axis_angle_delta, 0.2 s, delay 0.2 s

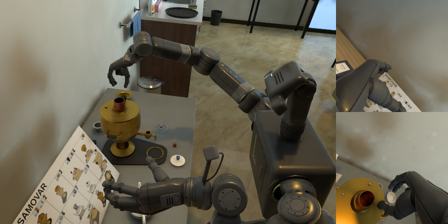R 663 -311 359, -1 0 -100, 97 -25 -1, 39, tips 15 20 124, 24 73 125, 7 73 126, -10 40 66, -21 39 59. L 492 245 464, 73 -64 -24, -66 -75 0, 96, tips 15 12 123, 21 -106 124, 4 -106 125, -13 -107 122, -28 -104 102. Base. Camera 397 611 921, 4 -80 -60, -99 -9 6

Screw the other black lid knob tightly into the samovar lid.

right position: -0.1 -0.2 0.1; rotation: 0.92 -0.35 -0.19 0.2; gripper: 3.9; thumb: 0.0 0.0 0.0; index: 0.0 0.0 0.0; middle: 0.0 0.0 0.0; ring: 0.0 0.0 -0.1; little: -0.1 0.0 -0.1
left position: -0.1 -0.2 0.1; rotation: 0.89 -0.43 0.14 0.1
base: -2.2 -5.9 8.3
